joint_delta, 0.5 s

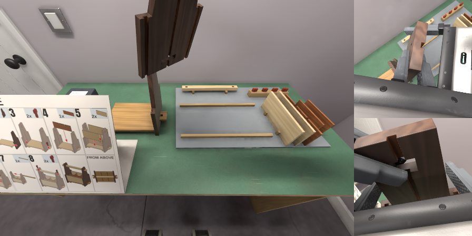R joints 102 43 -67 124 -122 51 54, 450 0 466, 70 70 -17, 71 -71 -1, 110. L joints 141 23 -88 93 -74 78 26, 423 -8 509, 62 -32 -72, -68 -68 -28, 15. Torso joints 468. Base. Head 0 49. Camera 118 0 458, 66 0 -75, 0 -100 0

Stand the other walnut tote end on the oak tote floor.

R506518510517519507499500 L502501501504498499502485 B500500500
